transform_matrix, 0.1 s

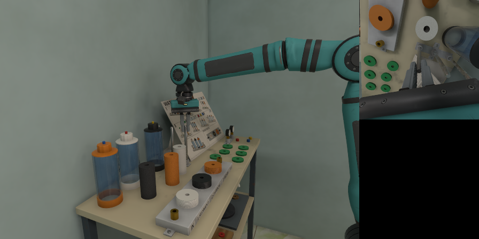R 707 112 165, -1 0 -100, 71 71 -1, 11. Camera 119 827 421, 64 -74 -23, -76 -65 -3
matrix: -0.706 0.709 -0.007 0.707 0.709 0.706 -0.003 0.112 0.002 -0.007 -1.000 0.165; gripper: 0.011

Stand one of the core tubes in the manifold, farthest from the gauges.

matrix: -0.706 0.709 -0.007 0.697 0.709 0.706 -0.006 0.117 0.001 -0.009 -1.000 0.200; gripper: 0.000
